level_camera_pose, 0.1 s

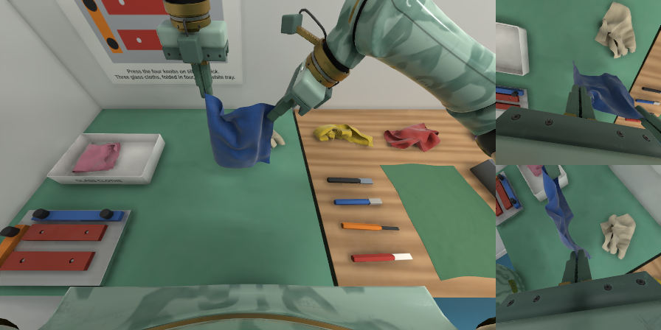R 59 239 308, -50 85 18, 35 0 94, 2. L -94 211 352, 0 100 0, 100 0 -6, 2. Base. Head 0 55. Camera 1290, 0 82 57, 100 0 0
R515560327450585518535500594002 L476553338500600500600500494002 B500500500 E500500

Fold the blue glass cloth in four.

R516558327453587516533500595003 L476553338500600500600500509006 E499500
